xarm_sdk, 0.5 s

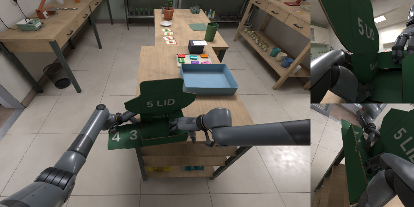R 462 -127 828, 3 3 -100, 46 88 3, 96, tips 17 -13 122, 29 106 123, 6 107 125, -18 106 121. L 570 42 798, -7 -81 -59, -60 50 -62, 27, tips 25 -33 120, 26 -77 125, 6 -76 125, -15 -70 121. Base. Head 0 49. Camera 125 1 1439, 66 0 -75, 0 -100 0
right.set_servo_cartesian([461.7, -126.9, 827.8, 178.0, 0.6, 152.3])
right.set_gripper_position(850)
right.move_thumb(16.9, -13.0, 121.7)
right.move_index(29.1, 106.0, 123.4)
right.move_middle(5.6, 107.0, 124.5)
right.move_ring(-17.9, 106.4, 121.2)
left.set_servo_cartesian([570.3, 42.4, 798.4, -133.4, -31.5, -158.6])
left.set_gripper_position(235)
left.move_thumb(25.2, -33.4, 120.3)
left.move_index(26.3, -76.9, 124.7)
left.move_middle(5.6, -76.1, 124.5)
left.move_ring(-14.7, -70.2, 120.9)
base.move(0.0, 0.0, 0.0)
head.move(0.0, 48.7)

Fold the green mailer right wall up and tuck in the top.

right.set_servo_cartesian([481.9, -143.0, 827.8, 180.7, 2.5, 165.8])
right.set_gripper_position(849)
right.move_thumb(17.2, -12.3, 121.7)
right.move_index(28.9, 105.5, 123.2)
right.move_middle(5.6, 106.5, 124.3)
right.move_ring(-18.1, 103.3, 122.2)
left.set_servo_cartesian([568.4, 39.5, 786.4, -133.5, -31.3, -158.6])
left.set_gripper_position(383)
left.move_thumb(17.1, -15.5, 123.5)
left.move_index(26.3, -74.0, 125.1)
left.move_middle(5.6, -75.9, 124.5)
left.move_ring(-14.6, -70.5, 121.0)
